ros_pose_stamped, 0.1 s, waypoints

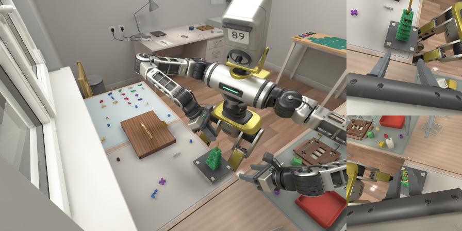R 296 58 216, -21 67 -71, 95 30 0, 17. L 306 234 156, -14 -69 -71, -98 20 0, 60. Base. Camera 763 273 759, -54 -52 -66, -69 72 0
right_pose: {position: {x: 0.2959, y: 0.0576, z: 0.2160}, orientation: {x: -0.548, y: -0.744, z: -0.225, w: 0.308}}
right_gripper: {position: 0.0170}
left_pose: {position: {x: 0.3064, y: 0.2336, z: 0.1560}, orientation: {x: 0.585, y: -0.716, z: 0.241, w: 0.294}}
left_gripper: {position: 0.0599}
base: {forward: 0.0000, left: 0.0000, turn_left: 0.000}

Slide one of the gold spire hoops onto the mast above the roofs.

right_pose: {position: {x: 0.2910, y: 0.0708, z: 0.2153}, orientation: {x: -0.543, y: -0.746, z: -0.225, w: 0.312}}
right_gripper: {position: 0.0105}
left_pose: {position: {x: 0.3063, y: 0.2326, z: 0.1568}, orientation: {x: 0.588, y: -0.712, z: 0.245, w: 0.295}}
base: {forward: -0.0004, left: 0.0000, turn_left: 0.000}
